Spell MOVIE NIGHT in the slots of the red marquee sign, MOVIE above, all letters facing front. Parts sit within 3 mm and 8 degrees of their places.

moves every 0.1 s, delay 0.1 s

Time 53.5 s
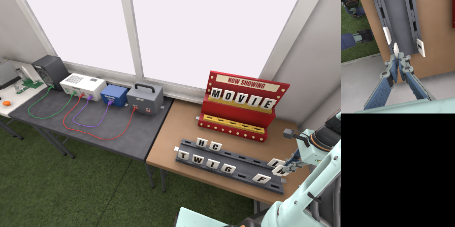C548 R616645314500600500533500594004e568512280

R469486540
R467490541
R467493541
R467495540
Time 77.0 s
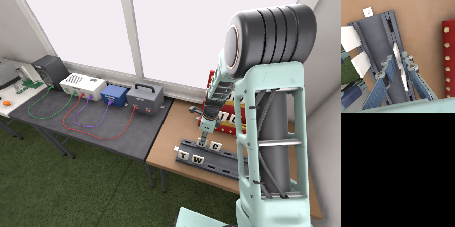C548 R544666358500600500533500594020e536526307

hold
R499500500500500500480
hold
hold
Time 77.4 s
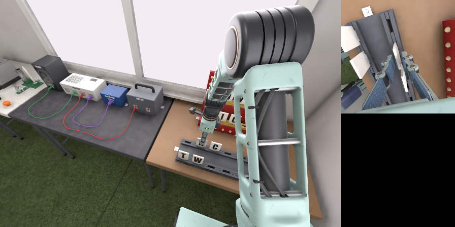C548 R544667358500600500533500594019e536526308

hold
hold
hold
R500499500
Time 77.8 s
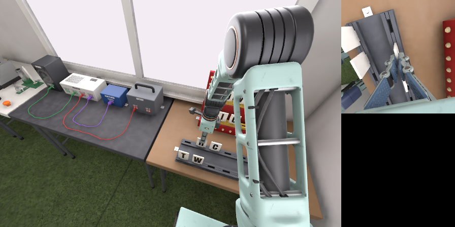C548 R544667358500600500533500594005e536526308

R500492500
R501484501
R504473504
R509467508
